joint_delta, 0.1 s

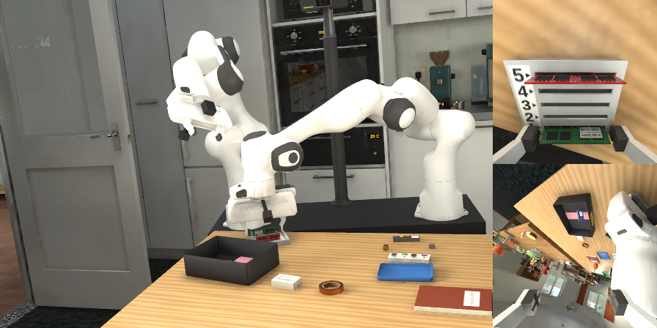R joints 36 -24 -33 138 16 21 -68, 607 -339 1189, 64 32 -70, -69 63 -35, 80. L joints 33 56 24 63 -21 65 -106, 584 -206 891, 0 0 -100, 31 -95 0, 80. Camera 2252 79 1440, -96 -18 -20, -16 98 -10

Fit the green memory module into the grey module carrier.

hold
